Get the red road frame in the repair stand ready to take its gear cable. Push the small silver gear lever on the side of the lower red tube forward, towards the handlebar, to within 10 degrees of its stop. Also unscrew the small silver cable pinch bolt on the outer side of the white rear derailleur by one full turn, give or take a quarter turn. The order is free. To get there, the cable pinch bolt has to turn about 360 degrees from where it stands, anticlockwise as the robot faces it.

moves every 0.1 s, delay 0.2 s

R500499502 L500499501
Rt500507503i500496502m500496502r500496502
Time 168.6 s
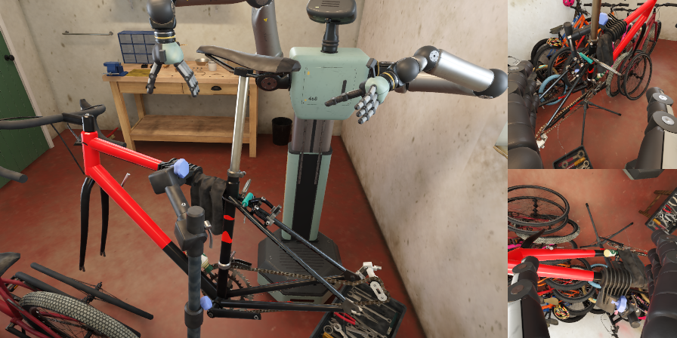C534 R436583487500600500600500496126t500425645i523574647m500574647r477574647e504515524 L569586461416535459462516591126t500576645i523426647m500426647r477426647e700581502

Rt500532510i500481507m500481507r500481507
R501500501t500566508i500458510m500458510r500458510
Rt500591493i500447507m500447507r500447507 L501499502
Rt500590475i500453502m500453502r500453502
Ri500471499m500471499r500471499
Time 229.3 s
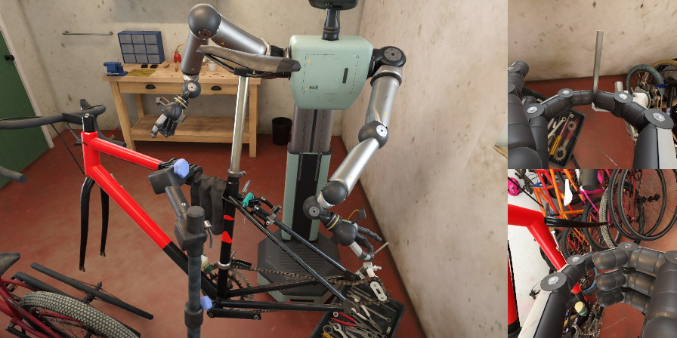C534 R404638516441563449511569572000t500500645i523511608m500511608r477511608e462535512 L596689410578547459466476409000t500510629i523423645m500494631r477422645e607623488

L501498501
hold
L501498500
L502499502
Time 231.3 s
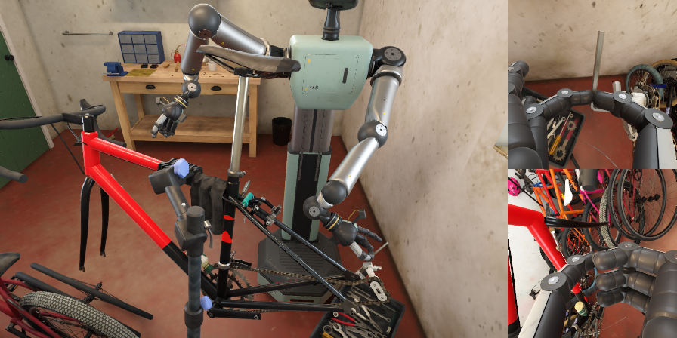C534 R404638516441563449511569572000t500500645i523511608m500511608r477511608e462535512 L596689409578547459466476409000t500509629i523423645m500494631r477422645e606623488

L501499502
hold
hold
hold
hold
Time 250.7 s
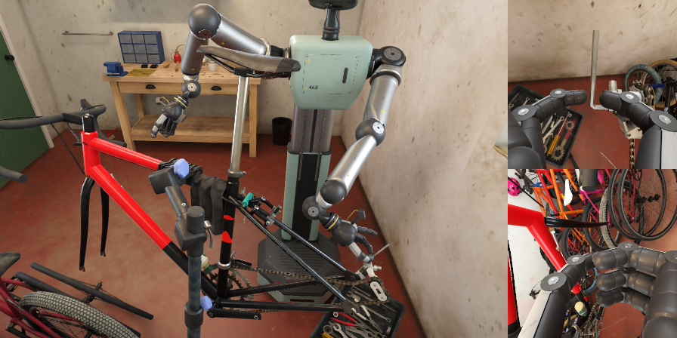C534 R404638516441563449511569572000t500500645i523511608m500511608r477511608e462535512 L595689409578547458466475409012t500517630i523398629m500487631r477397629e604621488

L495494507t500499499
L494494509
L494495512499503502500
L495495515497507503500
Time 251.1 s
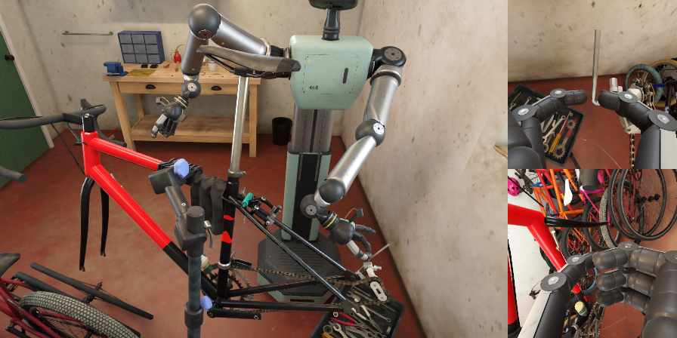C534 R404638516441563449511569572000t500500645i523511608m500511608r477511608e462535512 L593688410578547458466476409010t500515630i523398629m500487631r477397629e603621488

L499496518496509504500
L501498522495511506500
L503500525494512507500
L505501527494513508500e546528517
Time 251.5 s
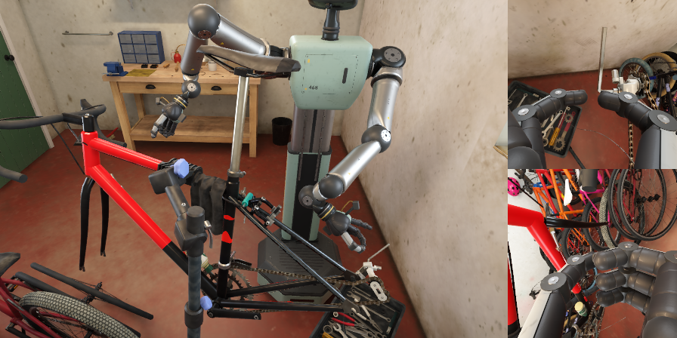C534 R404638516441563449511569572000t500500645i523511608m500511608r477511608e462535512 L590686415571549450459471413010t500515629i523398629m500487631r477397629e613630490

L507502527494512508500e546520514
L509504525495511508500
L506503516497507506500
L503501507
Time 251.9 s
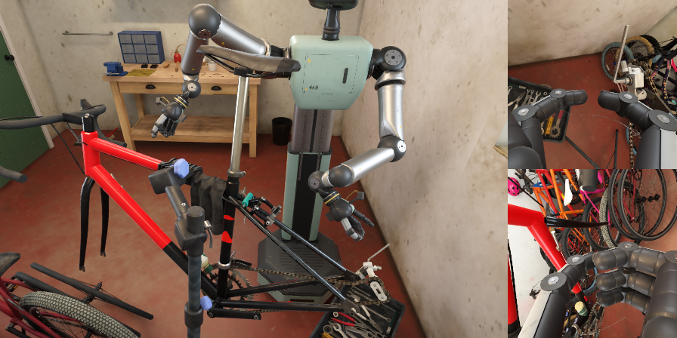C534 R404638516441563449511569572000t500500645i523511608m500511608r477511608e462535512 L592686426554551434448458425010t500515629i523398629m500487631r477397629e633642497

hold
hold
hold
hold
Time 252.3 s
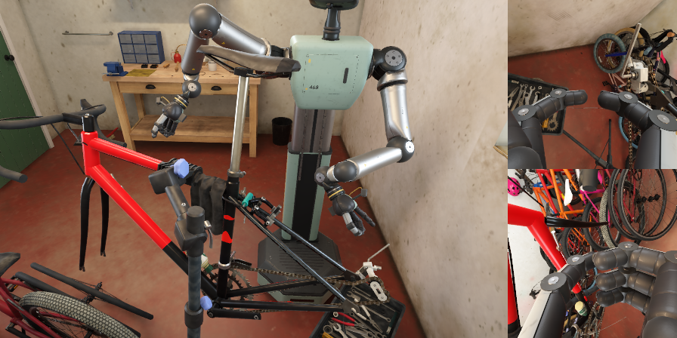C534 R404638516441563449511569572000t500500645i523511608m500511608r477511608e462535512 L593687430547552429446454430010t500515629i523398629m500487631r477397629e640644499

L502499501
hold
L502500500
hold
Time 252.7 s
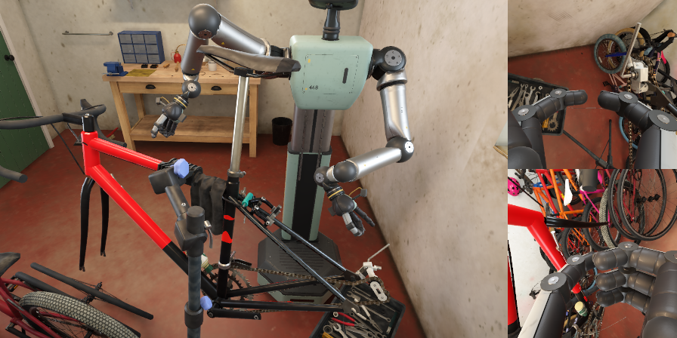C534 R404638516441563449511569572000t500500645i523511608m500511608r477511608e462535512 L593687430547552429446454430010t500515629i523398629m500487631r477397629e640644499

L501499501
hold
L501499501501499502500
L502499500505496508500
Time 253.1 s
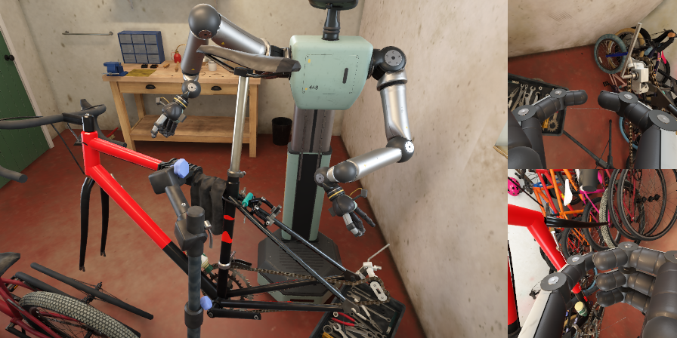C534 R404638516441563449511569572000t500500645i523511608m500511608r477511608e462535512 L593688429548552429446454430010t500515629i523398629m500487631r477397629e640644499

L502499499507494513500
L503499498508493514500
L503499498508493515500
L503499498507493516500
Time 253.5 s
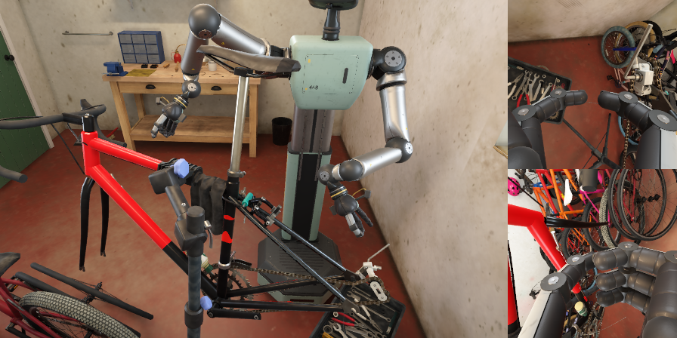C534 R404638516441563449511569572000t500500645i523511608m500511608r477511608e462535512 L593688429544563437457453423010t500515629i523398629m500487631r477397629e640646501

L503499498505494516500
L503499499504494515500
L504499499504494516500
L503499499503494517500
